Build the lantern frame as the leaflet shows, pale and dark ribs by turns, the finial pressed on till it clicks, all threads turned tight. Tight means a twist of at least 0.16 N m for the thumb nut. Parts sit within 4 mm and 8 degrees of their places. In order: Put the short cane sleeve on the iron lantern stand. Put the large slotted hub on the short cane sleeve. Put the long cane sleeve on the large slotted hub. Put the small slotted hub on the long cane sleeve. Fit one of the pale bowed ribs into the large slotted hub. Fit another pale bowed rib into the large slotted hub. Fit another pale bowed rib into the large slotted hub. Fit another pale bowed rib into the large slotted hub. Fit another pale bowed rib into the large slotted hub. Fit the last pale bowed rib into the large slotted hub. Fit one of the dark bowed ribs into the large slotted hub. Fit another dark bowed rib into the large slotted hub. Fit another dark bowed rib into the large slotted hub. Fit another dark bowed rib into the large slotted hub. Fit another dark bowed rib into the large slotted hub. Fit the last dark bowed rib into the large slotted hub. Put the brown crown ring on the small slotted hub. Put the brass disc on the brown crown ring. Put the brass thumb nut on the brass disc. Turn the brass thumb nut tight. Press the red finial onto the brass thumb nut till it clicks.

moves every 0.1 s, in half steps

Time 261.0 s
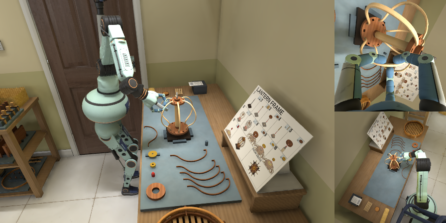C532 R498657511569568524572432485022t500480632i516507631m482510632e431553554

Rt500499501
Rm501500500
Ri500501501
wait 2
R493492495
R485482490
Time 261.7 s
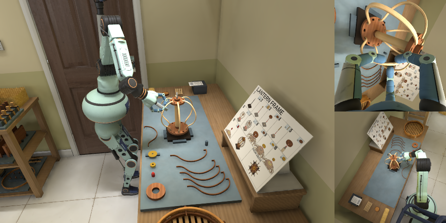C532 R497656510569568524572432485023t500480632i517510633m483510632e431553554

R476472486
R474466485
R481460488
R487456491
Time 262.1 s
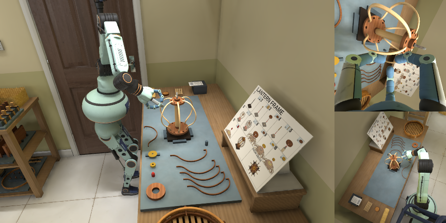C532 R492648507569568524572432485023t500480632i517510633m483510632e427550556

R494462497
R498472498
R502484500
R502492500
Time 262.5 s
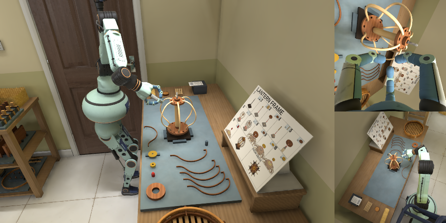C532 R492642507569568524572432485023t500480632i517510633m483510632e425548558

hold
hold
hold
B500498500
B500493500
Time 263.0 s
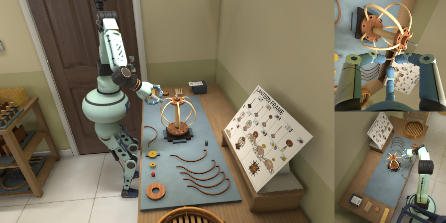C532 R492642506569568524572432485023t500480632i517510633m483510632e425548558

B500486500
R500502496 B500479501
B500473501
B500469501
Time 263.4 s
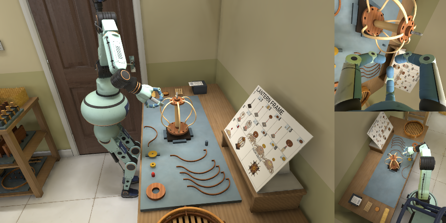C532 R493642497569568524572432485023t500480632i517510633m483510632e426548550

B500467501
B501467501
B501469501
B500472501
